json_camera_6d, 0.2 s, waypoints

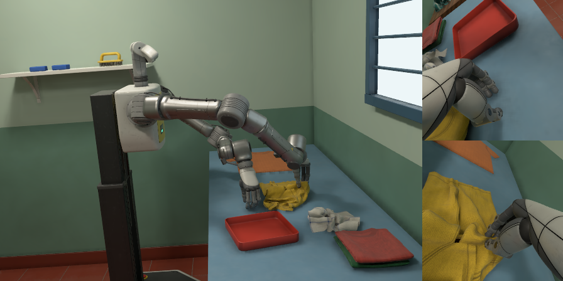R 389 193 1821, 7 97 22, 42 -23 88, 0, tips 18 44 133, 26 60 135, 7 61 136, -11 54 132. L 153 266 1773, 0 91 41, -32 -39 86, 31, tips 15 -27 134, 25 -73 135, 6 -74 136, -12 -74 131. Base. Camera 1482, -7 -97 -22
{"right": {"position": [0.389, 0.193, 1.821], "rotation": [-0.905, -0.032, 0.425, 0.420, -0.230, 0.878], "gripper": 0.000, "thumb": [0.018, 0.044, 0.133], "index": [0.026, 0.060, 0.135], "middle": [0.007, 0.061, 0.136], "ring": [-0.011, 0.054, 0.132]}, "left": {"position": [0.153, 0.266, 1.773], "rotation": [-0.947, 0.137, -0.292, -0.323, -0.389, 0.863], "gripper": 0.031, "thumb": [0.015, -0.027, 0.134], "index": [0.025, -0.073, 0.135], "middle": [0.006, -0.074, 0.136], "ring": [-0.012, -0.074, 0.131]}, "base": [0.000, 0.000, 0.000]}

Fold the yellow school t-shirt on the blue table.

{"right": {"position": [0.403, 0.194, 1.814], "rotation": [-0.882, -0.045, 0.470, 0.467, -0.229, 0.854], "gripper": 0.000, "thumb": [0.019, 0.058, 0.128], "index": [0.023, 0.050, 0.132], "middle": [0.006, 0.055, 0.133], "ring": [-0.011, 0.054, 0.132]}, "left": {"position": [0.153, 0.266, 1.773], "rotation": [-0.947, 0.137, -0.292, -0.322, -0.389, 0.863], "gripper": 0.031, "thumb": [0.015, -0.028, 0.134], "index": [0.025, -0.074, 0.135], "middle": [0.006, -0.075, 0.136], "ring": [-0.012, -0.074, 0.131]}, "base": [0.000, 0.000, 0.000]}
